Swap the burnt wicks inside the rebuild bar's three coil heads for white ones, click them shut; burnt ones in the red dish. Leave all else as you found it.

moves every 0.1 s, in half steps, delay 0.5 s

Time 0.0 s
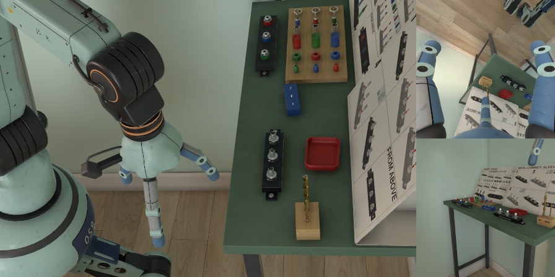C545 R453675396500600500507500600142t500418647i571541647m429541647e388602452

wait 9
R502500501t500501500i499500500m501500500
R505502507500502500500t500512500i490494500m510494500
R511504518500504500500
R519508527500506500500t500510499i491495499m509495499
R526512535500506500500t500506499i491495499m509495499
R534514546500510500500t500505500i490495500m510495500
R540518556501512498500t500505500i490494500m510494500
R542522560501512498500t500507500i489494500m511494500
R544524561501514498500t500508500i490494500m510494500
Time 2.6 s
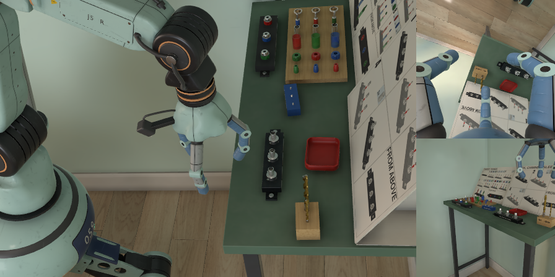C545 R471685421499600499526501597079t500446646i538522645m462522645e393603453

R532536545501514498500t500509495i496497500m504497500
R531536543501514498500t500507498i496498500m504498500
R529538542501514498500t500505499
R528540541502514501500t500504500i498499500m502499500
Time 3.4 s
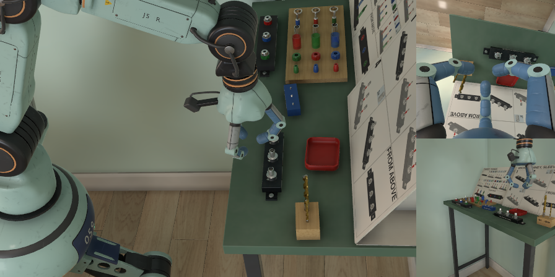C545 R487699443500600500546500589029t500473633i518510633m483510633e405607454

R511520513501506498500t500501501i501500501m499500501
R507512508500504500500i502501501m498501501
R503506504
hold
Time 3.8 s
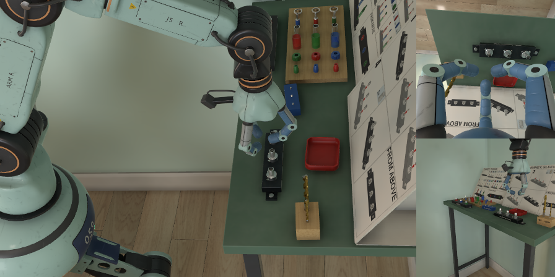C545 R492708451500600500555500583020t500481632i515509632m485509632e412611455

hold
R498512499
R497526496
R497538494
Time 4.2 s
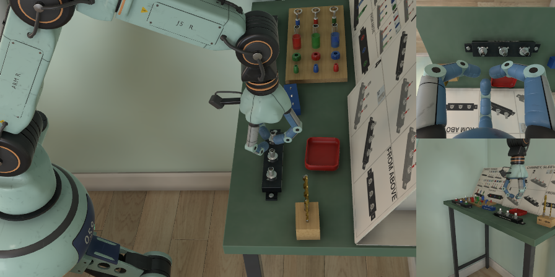C545 R495712454500600500559500581017t500482632i514508632m486508632e415613456

R498544492
R497546494
R497542496
R499532497
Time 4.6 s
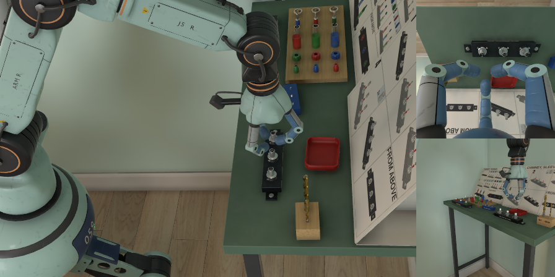C545 R494713454500600500559500581019t500482633i515509632m485509632e416613456

R500524500
R500512500
hold
R500500500
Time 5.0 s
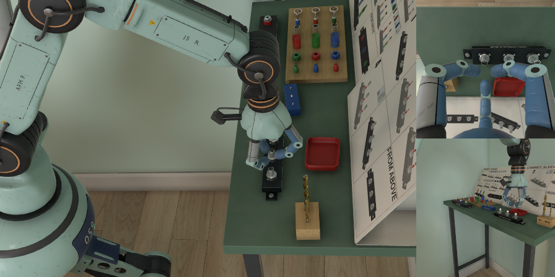C545 R494722453500600500559500581019t500482633i515509632m485509632e419615455

hold
R500502500
R500508500
R500518500
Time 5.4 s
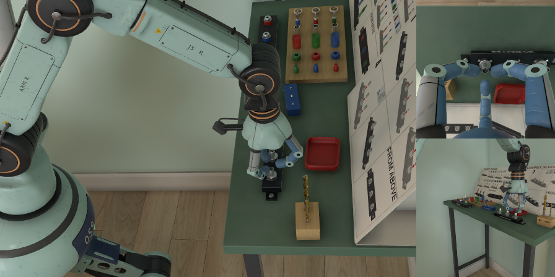C545 R494728452500600500559500581019t500482633i515509632m485509632e421617455

R500522500
R500520500
R500514500
R498508499
R500504500
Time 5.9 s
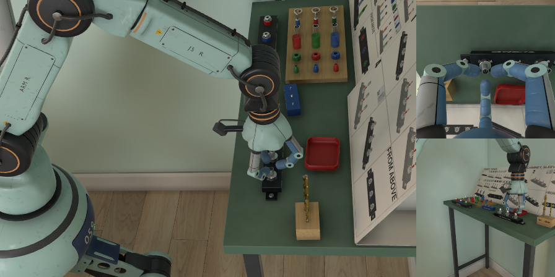C545 R494729452500600500559500581019t500482633i515509632m485509632e421617455

hold
R500500500t500505500i496498500m504498500
hold
Rt500505500i496498500m504497500
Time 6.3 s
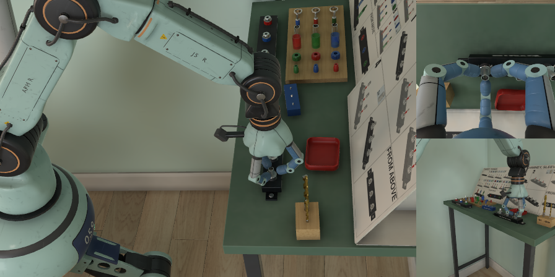C545 R494733452500600500559500581019t500482633i515509632m485509632e423618455

Rt500505500i496497500m504497500
Rt500500499i496497500m504497500
Rt500503497i496498497m504498497
Rt500510492i488493489m512493489
Rt500516488i481489481m519489481
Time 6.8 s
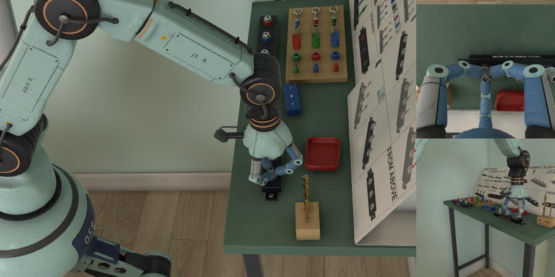C545 R494733452500600500559500581013t500486633i513508632m487508632e423619455

Rt500517487i479488480m521488480
hold
hold
Rm521488480
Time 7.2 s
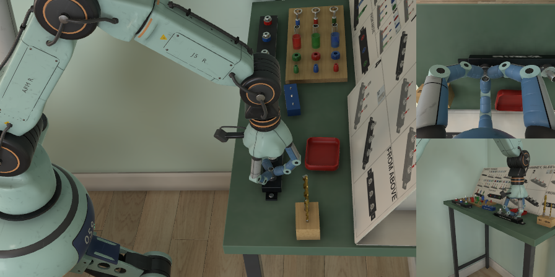C545 R494733452500600500559500581008t500488632i510506633m490506633e423619455

hold
R500496500
R500492500
R500486500
R500484500
R500478500
R499470497
R493470487
R485474473
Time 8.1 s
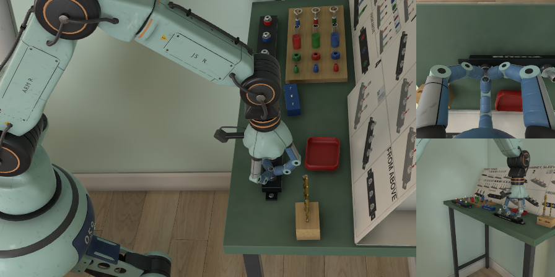C545 R494733452500600500559500581006t500489632i510506632m491506632e423618455

R475482450
R468490430
R464502420
R464514425i480487479m521487479
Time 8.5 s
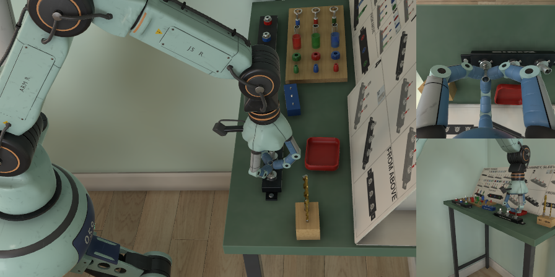C545 R494727452500600500559500581006t500489632i509506632m491506632e421617455

R472530443
R482546462
R492548482
R498540495
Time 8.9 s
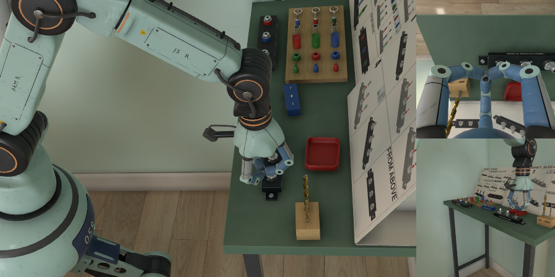C545 R489723442500600500559500581006t500489632i509506632m491506632e416614452

R500522500
hold
hold
R500516500
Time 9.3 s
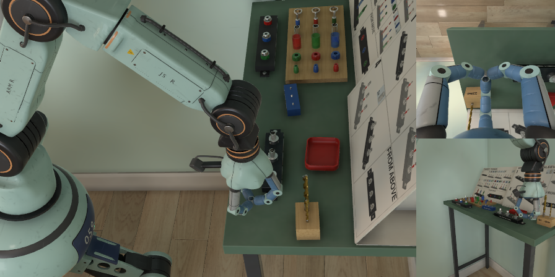C545 R483729429500600501559499581006t500489632i510506632m491506632e416614448

R500532500
R500528500
R500514500
R500506500
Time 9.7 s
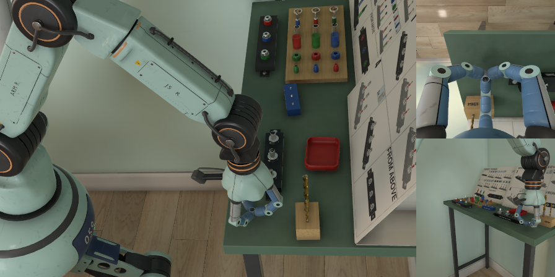C545 R482735429500600500559500581006t500489632i510506632m491506632e418616447

hold
hold
Rt500509495i488492491m512493491
R500502500t500501500i499500500m501500500
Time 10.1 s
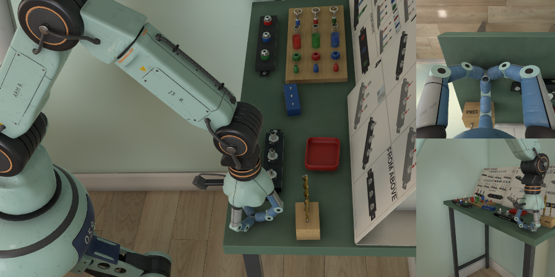C545 R482739429500600500559500581006t500489632i510506632m491506632e421618446

Rt500498500i502501500m498501500
Rt500496500i504502500m496502500
Rt500495500i504502500m496502500
R500500500t500497500
Rt500498500
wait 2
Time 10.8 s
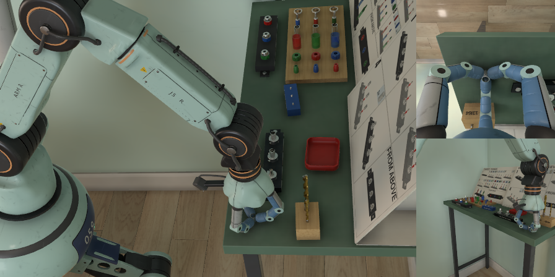C545 R482740429500600500559500581009t500488633i511507632m490506632e421618446

Ri501500500m499500500
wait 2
R500494500
R500486500
R500472500
